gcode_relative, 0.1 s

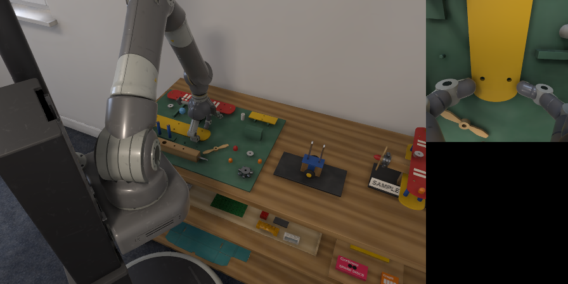R 448 352 779, 1 0 -100, 86 50 1, 58, tips 0 -42 162, 30 125 157, 0 39 165, -30 122 160. Base. Camera -50 -518 1636, 40 63 -67, 84 -55 -2

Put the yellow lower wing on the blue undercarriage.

G91 G1 X-0.2 Y-0.2 Z2.0 A0.0 B0.0 C0.0 S41.6
M100 (index) 0.0 -1.6 1.6
M100 (ring) 0.0 -1.9 1.3
